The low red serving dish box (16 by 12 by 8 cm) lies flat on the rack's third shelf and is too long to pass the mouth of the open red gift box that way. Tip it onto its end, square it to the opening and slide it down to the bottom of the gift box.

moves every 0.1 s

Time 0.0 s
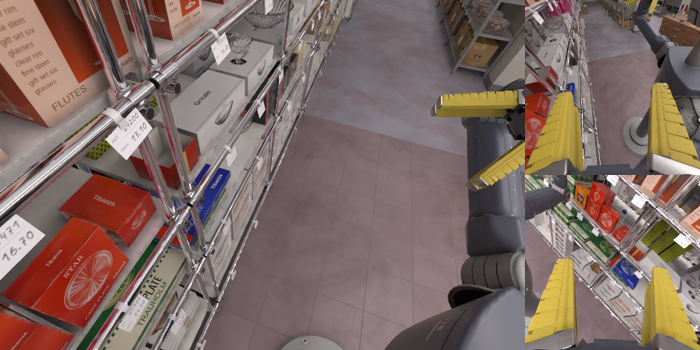C550 R583570327409541492476465590110e661600394 L492576245550540577585497447110e434634201

R500500500500500500460
R502501504500501499460
R506503511500502496460
R512506523500503492500
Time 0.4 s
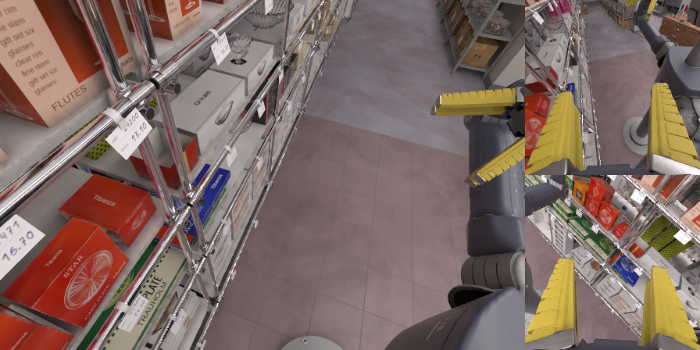C550 R585571331411545493476466591104e663601394 L492576245550540577585497447110e434634201

R518510535501505488460
R520515542500506487460
R520520545498505488460
R514526544496503492460
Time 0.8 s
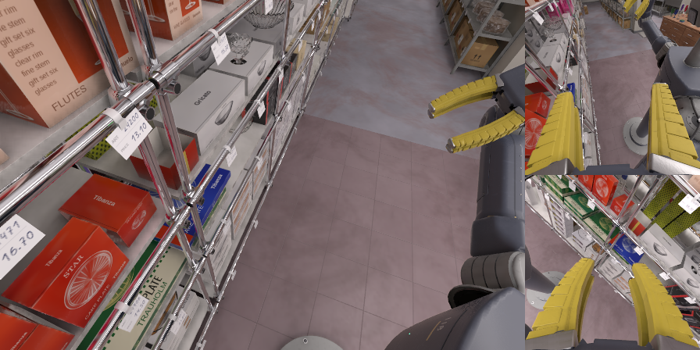C550 R593578349420560498476472593053e677608390 L492576245550540577585497447110e434634201

R506531540494501498460
R497534532493499504460e549536476
R490534522492497509468e557527464
R485531513491496513500e555516459
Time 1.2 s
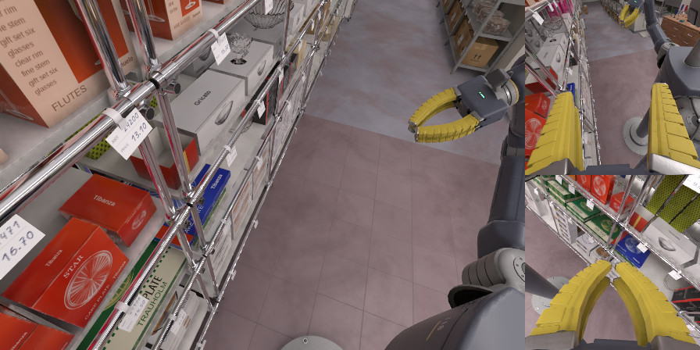C550 R590593361416552488475481595000e697622380 L492576245550540577585497447110e434634201

R480528508491496515500
R477526505490496516500
R475524503490496516500
R472523503490496516500
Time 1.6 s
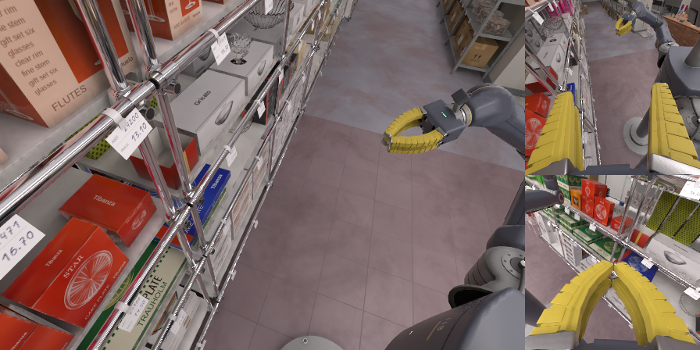C550 R582603363408533478472488595000e712623368 L492576245550540577585497447110e434634201

R469523502490496516500
R465524502489497516500
R461524501489498516500
R456524501491500514500
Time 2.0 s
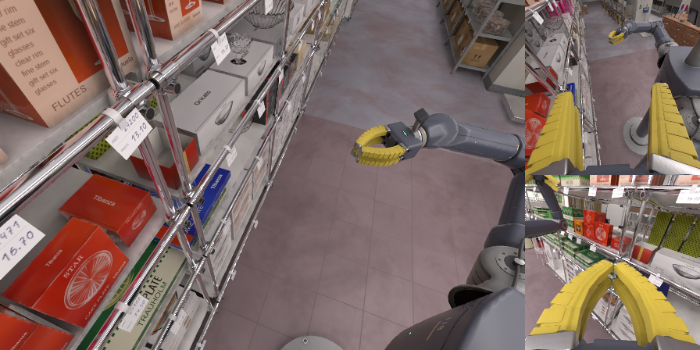C550 R564614364405504470469497595000e707627373 L492576245550540577585497447110e434634201

R452524501492503512500
R450521499494505510500
R448519497496506507500
R451515495498507504500e451506529
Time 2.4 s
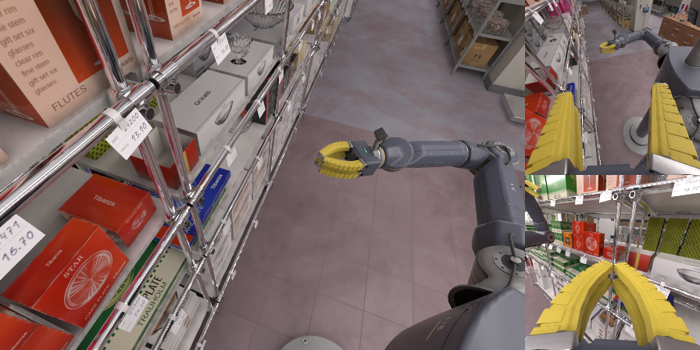C550 R543623363403489477476502597000e688639386 L492576245550540577585497447110e434634201

R457511494499508501500e455494524
R461509493499509498500e456490521
R457508491500510497500e447485522
R451508488501511495500e435480523
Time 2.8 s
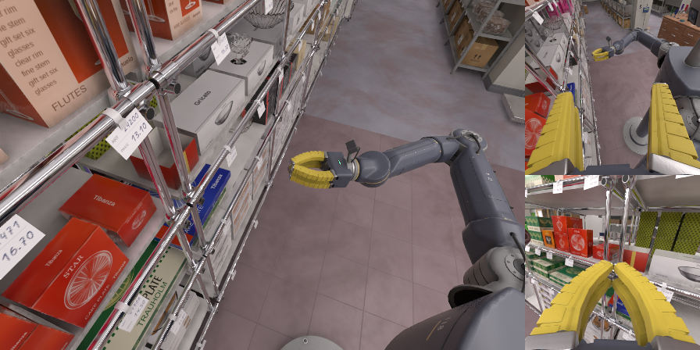C550 R524628360401491490490503599000e667636396 L492576245550540577585497447110e434634201

R448507485501512492500
R448506483500513490500
R448505480500513489500
R448504477500513488500
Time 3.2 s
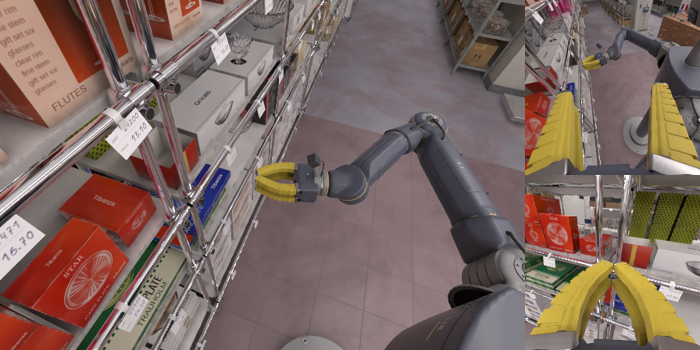C550 R502631353401506509509502600000e633626402 L492576245550540577585497447110e434634201

R450502475499513487500
R451501474498513487500
R452500473498512486500
R452500471497512486500
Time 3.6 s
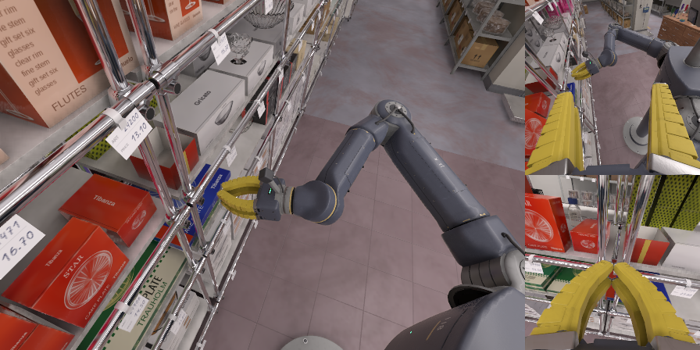C550 R481633342407526526527501596000e596613395 L492576245550540577585497447110e434634201

R453499470496512486500
R454499469495511486500
R456498468495510487500
R459499469494510488500
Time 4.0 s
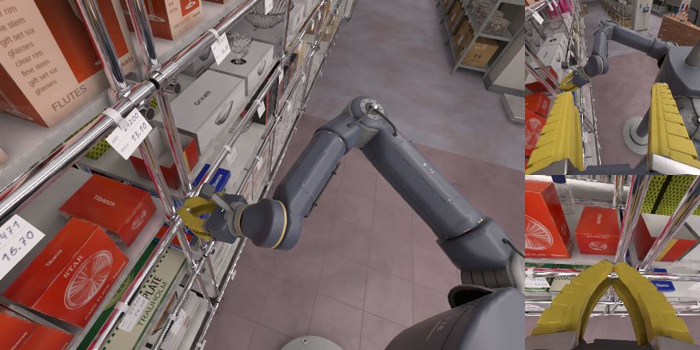C550 R462633329420546538543500591000e567598376 L492576245550540577585497447110e434634201

R467499475495508491500
R478498483497505494500
R489498491498502497500
R495498496
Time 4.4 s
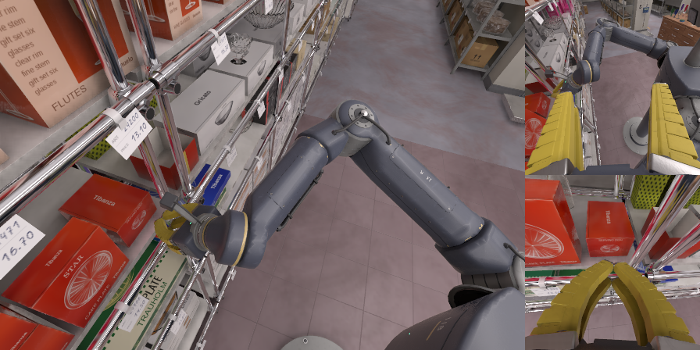C550 R454633323427555541549499587000e555593362 L492576245550540577585497447110e434634201

hold
hold
R493501503499499499500
R484502507499498498500
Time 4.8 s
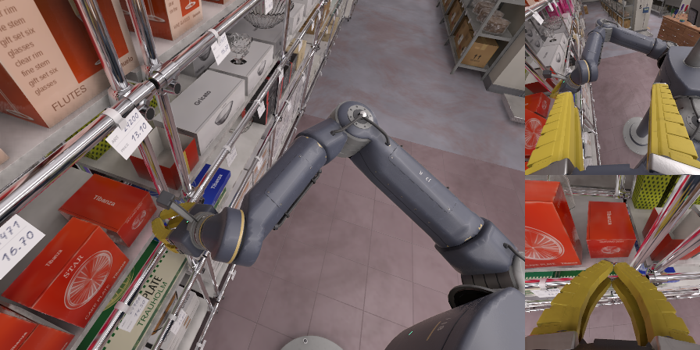C550 R452633324427556540548500588000e555594362 L492576245550540577585497447110e434634201

R475503511499496497500
R470504512498495497500
R473504511498496498500
R480503508499497498500
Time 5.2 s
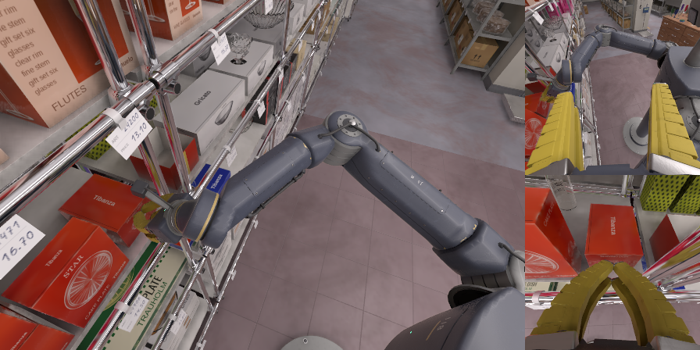C550 R440635329428560534543500590000e551600361 L492576245550540577585497447110e434634201

R490501504
R497500501500499500500
hold
hold
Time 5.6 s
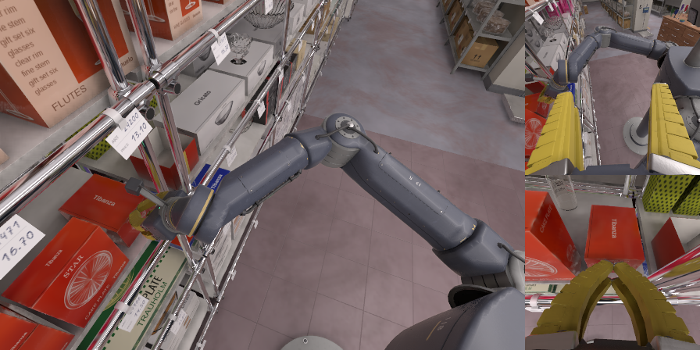C550 R438635329428560533541500591000e550601361 L492576245550540577585497447110e434634201

R492501503
R485502506499500499500
R483504506
R485505505
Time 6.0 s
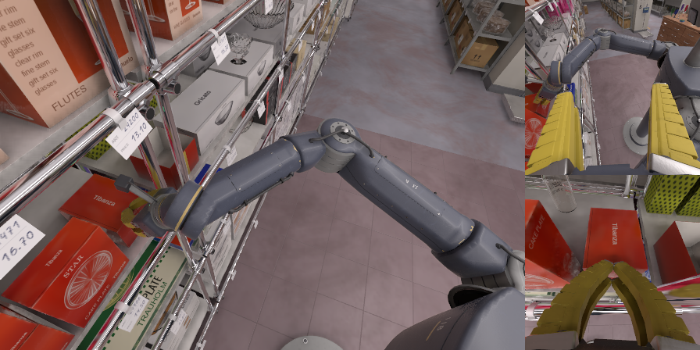C550 R432636331428562533541500591000e548603359 L492576245550540577585497447110e434634201

R489506505
R491507504
R490504504
R488502505500500500500
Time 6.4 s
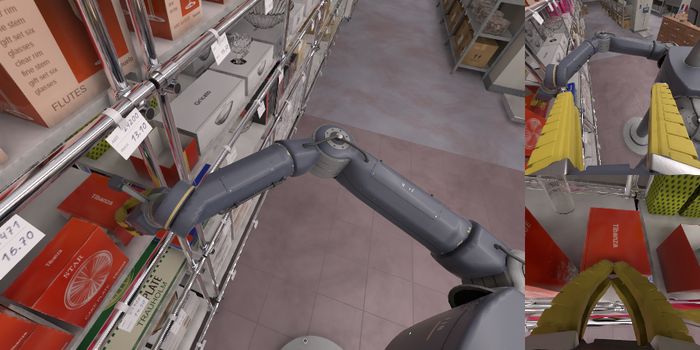C550 R429638333428561533541500591000e545606357 L492576245550540577585497447110e434634201

R489504504
R493507502500500501500
R498508501502500505500
R502509500504500509500
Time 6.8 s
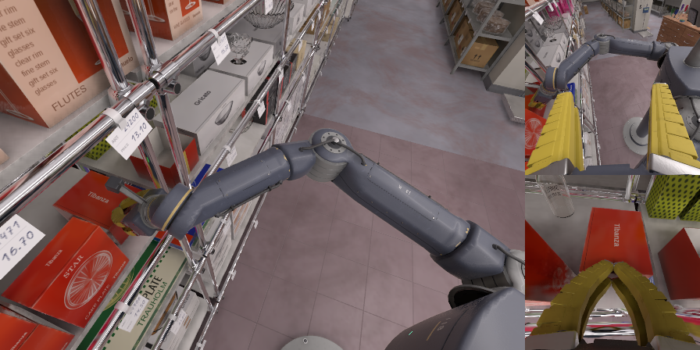C550 R425640334426559533541500591000e544608356 L492576245550540577585497447110e434634201

R504510499506500512500
R505510498507500514500
R505510498507500514500
R505510498507500514500
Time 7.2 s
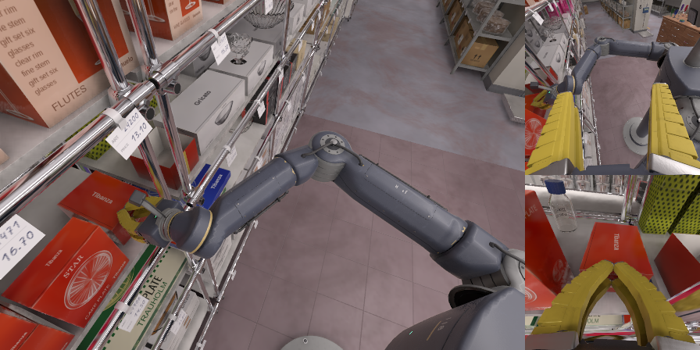C550 R428640333415537539542500591000e547615361 L492576245550540577585497447110e434634201

R507510497507500513500
R509510496506500512500
R510509495503499507500
R510509496501499502500
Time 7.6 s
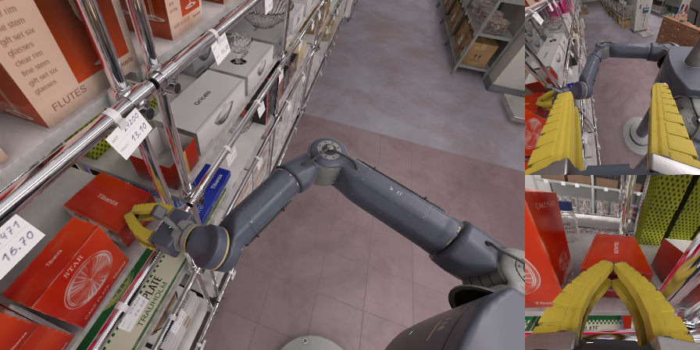C550 R432641331410517540541500591000e549623364 L492576245550540577585497447110e434634201

R506509498
R503509499
hold
hold
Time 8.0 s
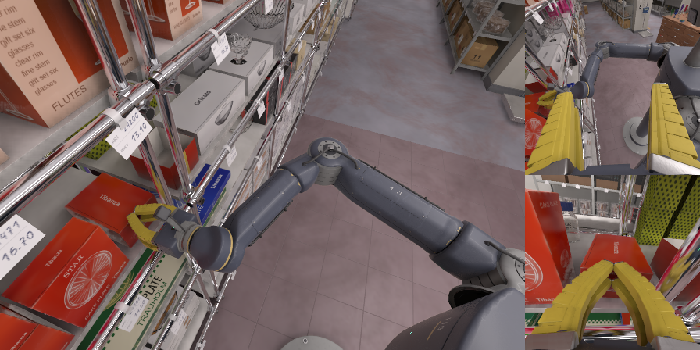C550 R433641331410516541541500591000e549623365 L492576245550540577585497447110e434634201

R499502500497502494500
R498497500495504489500
R494494502493503487500
R490494505493501485500
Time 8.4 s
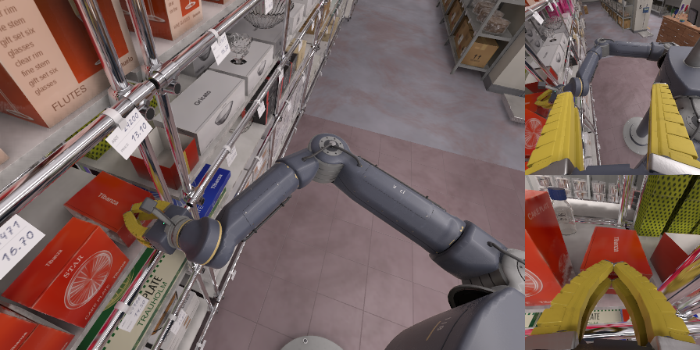C550 R432640332415530542544500590000e548618363 L492576245550540577585497447110e434634201

R487496506492500483500
R486498506491500483500
R487498506492500485500
R489499505493500487500
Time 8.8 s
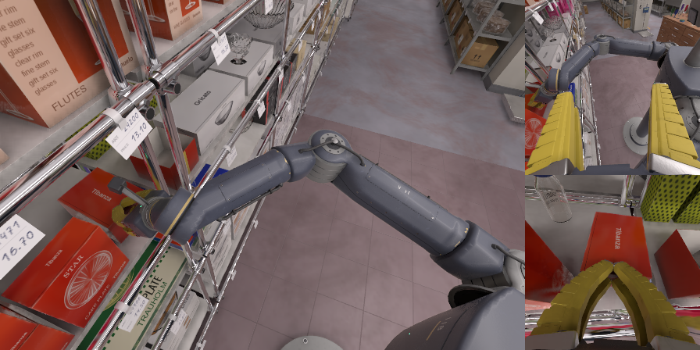C550 R426639334425555537544500590000e544609356 L492576245550540577585497447110e434634201

R493505503496500492500
R498512501
R500515500500500501500
R501518500501500502500
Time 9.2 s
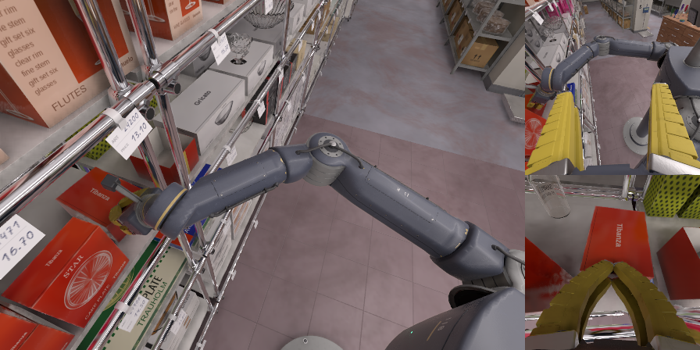C550 R424640335428559536544500590000e542610354 L492576245550540577585497447110e434634201

R502519499503500506500
R503519498505500510500
R504520498507500513500
R504520498507500513500
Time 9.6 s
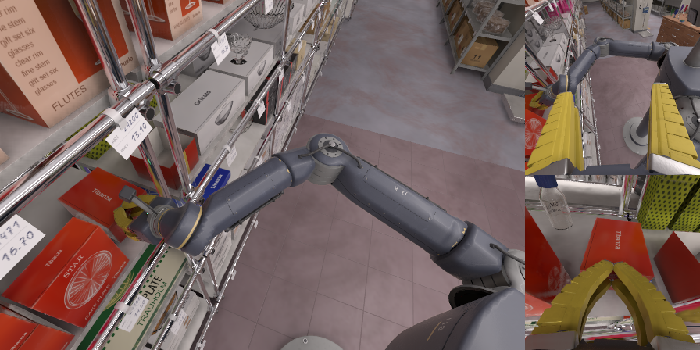C550 R426640334418540541545500589000e545614358 L492576245550540577585497447110e434634201

R506520497507499513500
R506520497507499512500
R506519497505499510500e502521505
R506518496504499506500
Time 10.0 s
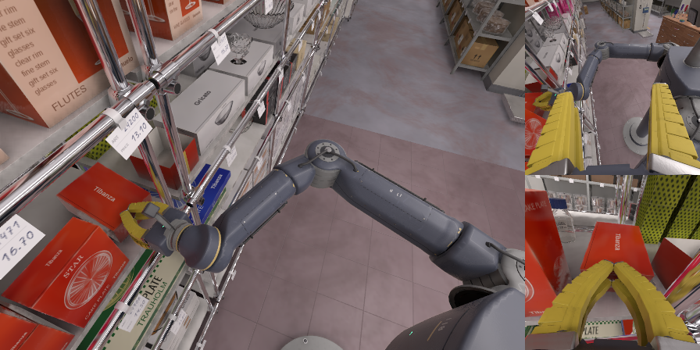C550 R429641333412518544545501589000e546622362 L492576245550540577585497447110e434634201

R507515496
R507512496500500499500
R504510498
hold
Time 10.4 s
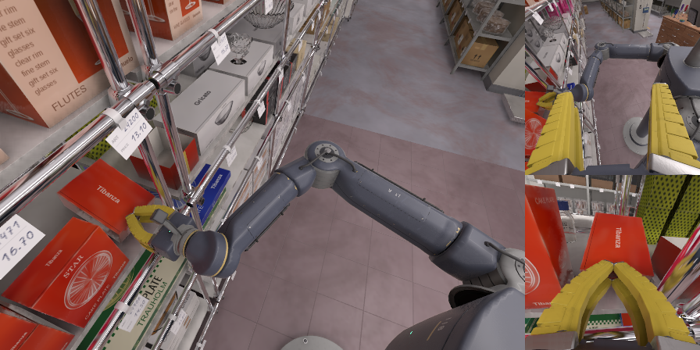C550 R432642331412516544545500589000e547624363 L492576245550540577585497447110e434634201

R500509500
hold
R500510500499499498500
R503517498498499495500
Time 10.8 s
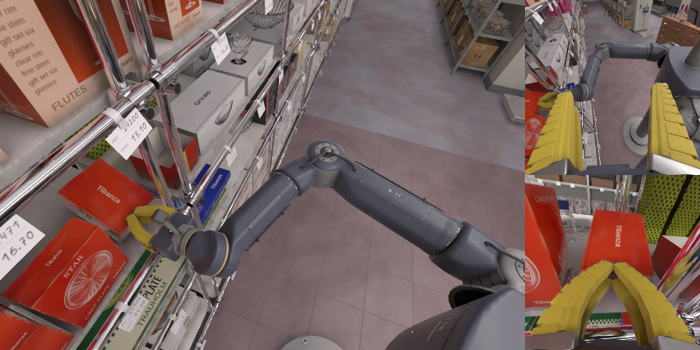C550 R432643331412517544545500590000e547624363 L492576245550540577585497447110e434634201

R504525497496500491500
R492523504494500488500
R478517511492500485500
R480509510492500486500
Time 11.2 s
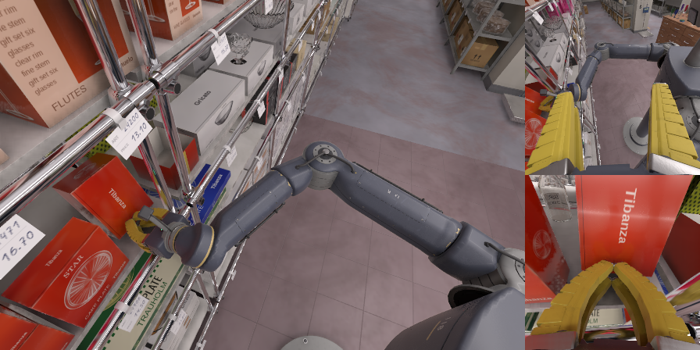C550 R427652334417538542545500589000e546623361 L492576245550540577585497447110e434634201

R488503505493500487500
R487498506494500487500
R482497509494500488500
R487498506496499493500
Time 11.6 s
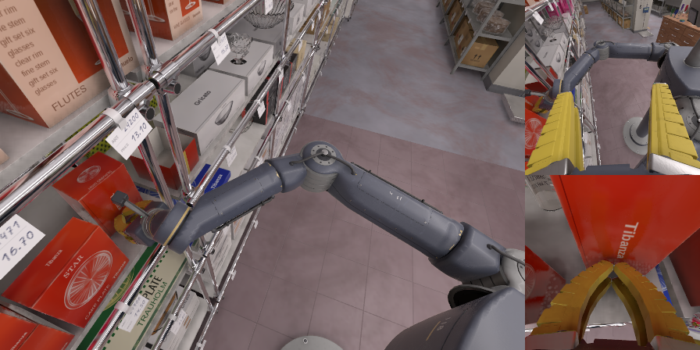C550 R421652336425554538545500589000e542617355 L492576245550540577585497447110e434634201

R496498502
R500499500
hold
R501499499
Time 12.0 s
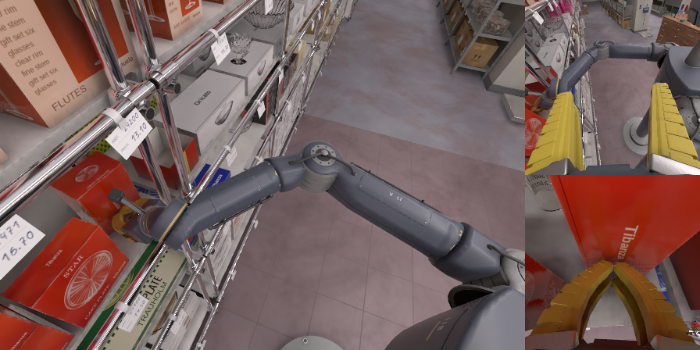C550 R420651337426556537544500590000e541617354 L492576245550540577585497447110e434634201

R507491496501500503500
R511480492502501505540
R511466493504501507540
R507455495505500509540
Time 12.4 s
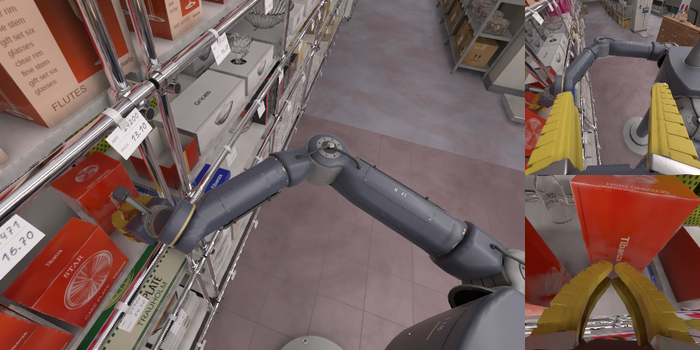C550 R424643334422550539545500589001e543612356 L492576245550540577585497447110e434634201

R503448498505499510540
R500446500505499510540
R497446502505499509540
R493449504504498508530
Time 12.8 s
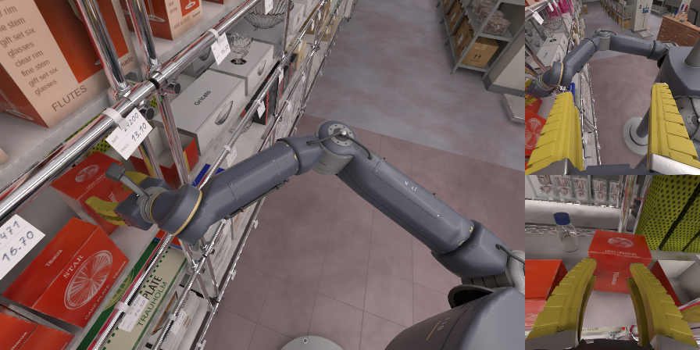C550 R424617334415533541543500590060e546603357 L492576245550540577585497447110e434634201

R480464513502496505500
R467481521501495502500
R464496522500496501500
R469505516
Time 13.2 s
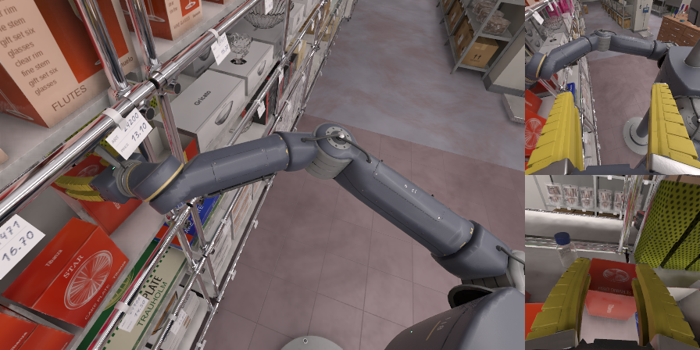C550 R411610342412531536538500592070e544602353 L492576245550540577585497447110e434634201

R482512508
R494516501501501500500
R503512494500507498500e494499490
R506511488498514496500
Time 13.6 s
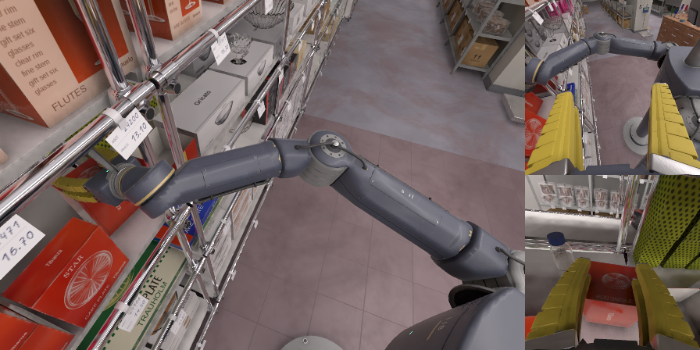C550 R409613342415531542545500590070e540603348 L492576245550540577585497447110e434634201

R507509483497517495500
R508508483497518495500
R508509485497519496500
R507507484497517497510
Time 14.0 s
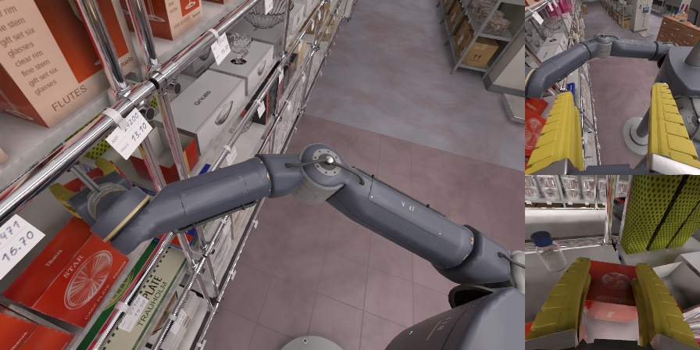C550 R413613335431537562567500575070e534601335 L492576245550540577585497447110e434634201

R504500488498511498500
R501493496
R500493501
hold
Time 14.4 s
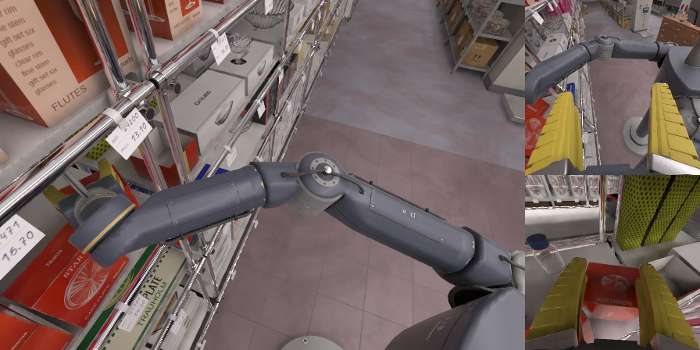C550 R414611334435539566571500570081e531599327 L492576245550540577585497447110e434634201

R500500499
hold
hold
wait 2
R499500501500494500489
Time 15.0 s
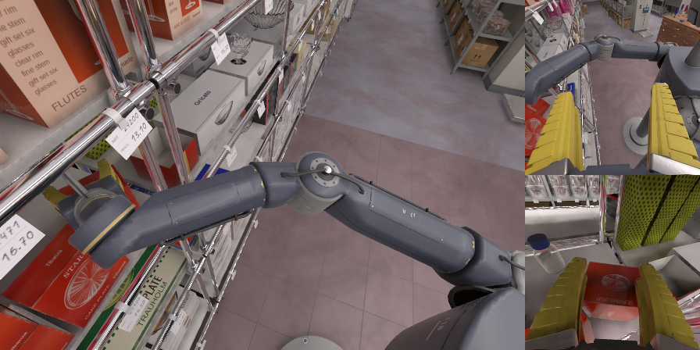C550 R414611333435539565570500571081e531599327 L492576245550540577585497447110e434634201

R498500501501487501500
R498500503501484501500
R498501502500484501500
R498501501500484502500
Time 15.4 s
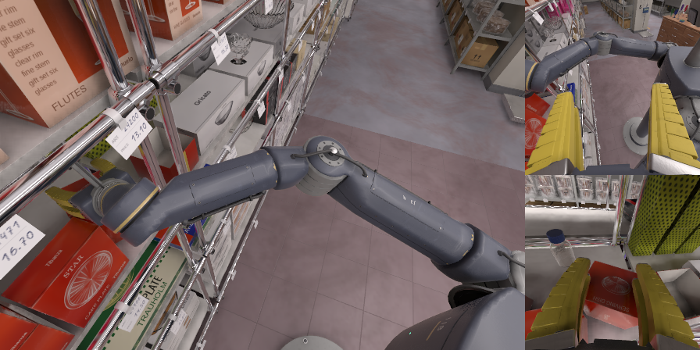C550 R413611334423537551555500583071e536600340 L492576245550540577585497447110e434634201

R498501502501484502500
R498500502501484501500
R498500502500484501500
R499501502500484502500e514504523
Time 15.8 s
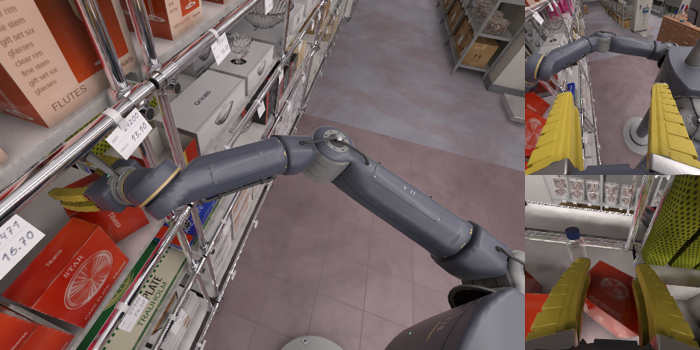C550 R412611334412535532534500594071e542602351 L492576245550540577585497447110e434634201

R499502501500485502500e513505520
R499507500501490501500
R500513500500498500500
R501511499499506499500
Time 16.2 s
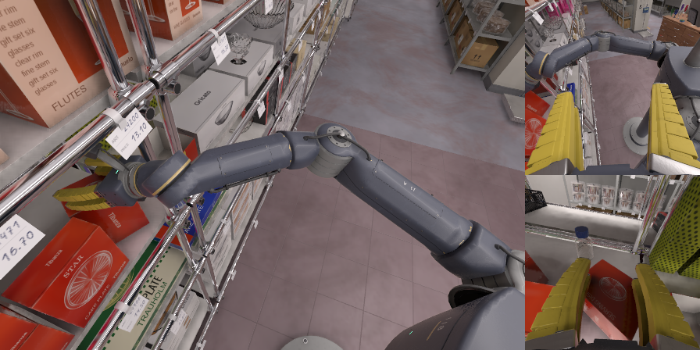C550 R412612335408533520521500598071e545604356 L492576245550540577585497447110e434634201

R502511498499513497500
R502510497499517497500
R502508497499518497500
R502508498499517497500
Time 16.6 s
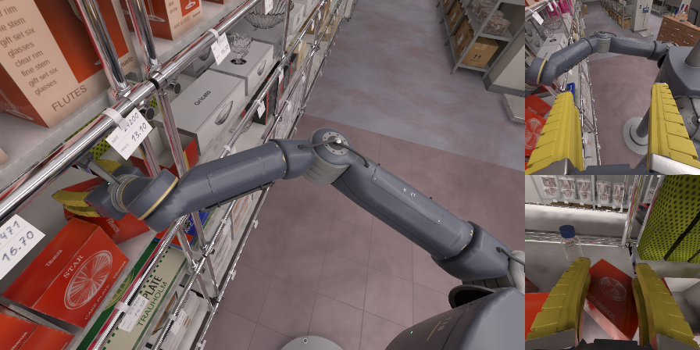C550 R414613334416536541544500590071e541602349 L492576245550540577585497447110e434634201

R502508498499517497500
R502509498499518498500
R502508497499518498500
R503508497499518498500
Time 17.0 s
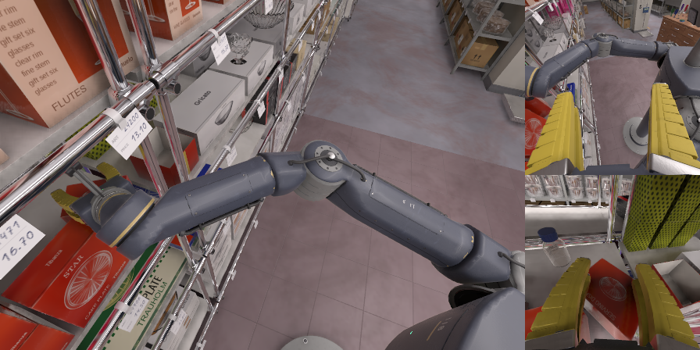C550 R415613333429538560564500576071e535600337 L492576245550540577585497447110e434634201

R503507498499517499510
R502500498499511499500
R500493499500503499490
R501492500501494501490
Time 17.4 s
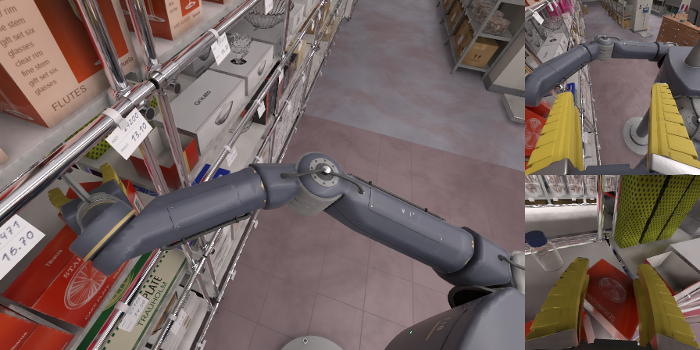C550 R416611332436539566572499569080e531600328 L492576245550540577585497447110e434634201

R502495499501487502481
R502499500500484502500
R502500499500483502500
R502500498501483502500
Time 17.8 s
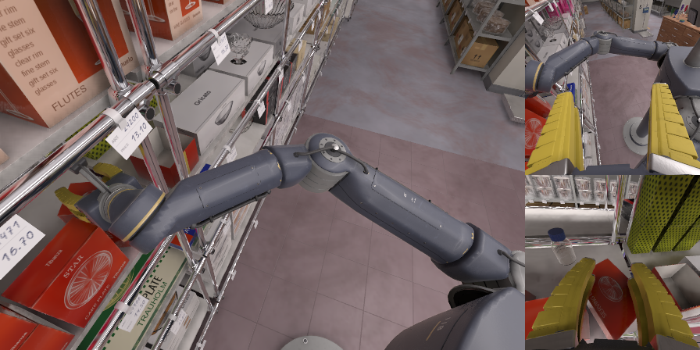C550 R417611332421537550554501584057e538600342 L492576245550540577585497447110e434634201

R502500498501483501500
R502500498500483501500
R503499498500483502500
R503500499501483502500
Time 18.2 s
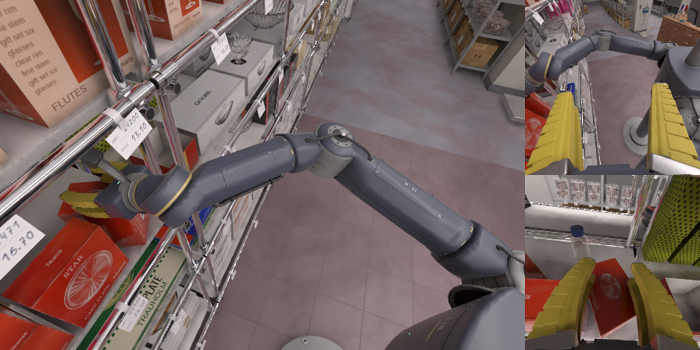C550 R418610331411534529531501595057e544602354 L492576245550540577585497447110e434634201

R502500499501483501500
R502500498500483501500e516504520
R503500498500484502500
R502500500500490502500
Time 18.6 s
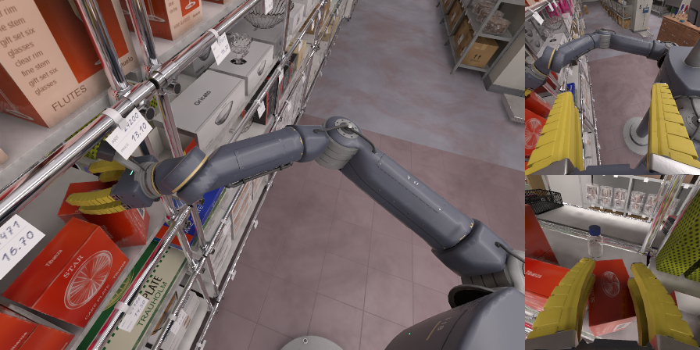C550 R419610330406532508508500600057e551604363 L492576245550540577585497447110e434634201

hold
hold
hold
R500508500
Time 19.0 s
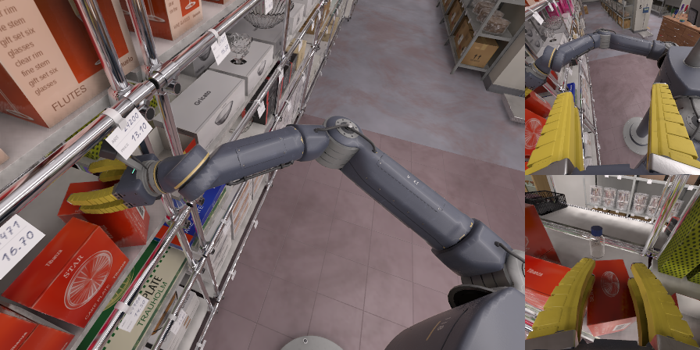C550 R419611330405531507507500600057e552605364 L492576245550540577585497447110e434634201

R499515500500501499500
R494512506500507499500
R488511511500513498500
R484510514500517497500
